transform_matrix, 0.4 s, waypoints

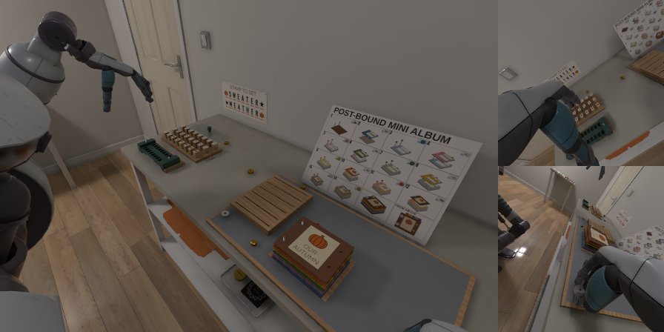R 576 -447 834, 1 2 -100, 21 98 2, 15, tips 22 40 153, 34 76 154, 9 74 155. L 490 526 1084, 0 0 -100, -100 0 0, 119, tips 21 14 152, 30 -130 154, 6 -130 154. Base. Camera 279 -374 1353, 53 65 -55, 76 -65 -3
right matrix: -0.978 0.209 0.010 0.576 0.209 0.978 0.023 -0.447 -0.005 0.025 -1.000 0.834; gripper: 0.015; thumb: 0.022 0.040 0.153; index: 0.034 0.076 0.154; middle: 0.009 0.074 0.155
left matrix: 0.000 -1.000 0.000 0.490 -1.000 0.000 0.000 0.526 0.000 0.000 -1.000 1.084; gripper: 0.119; thumb: 0.021 0.014 0.152; index: 0.030 -0.130 0.154; middle: 0.006 -0.130 0.154
base: 0.000 0.000 0.000

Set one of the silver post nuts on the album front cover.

right matrix: -0.978 0.209 0.010 0.593 0.209 0.978 0.023 -0.392 -0.005 0.025 -1.000 0.892; gripper: 0.000; thumb: 0.023 0.051 0.150; index: 0.033 0.072 0.153; middle: 0.008 0.068 0.152
left matrix: -0.001 -1.000 0.001 0.490 -1.000 0.001 0.000 0.527 0.000 -0.001 -1.000 1.083
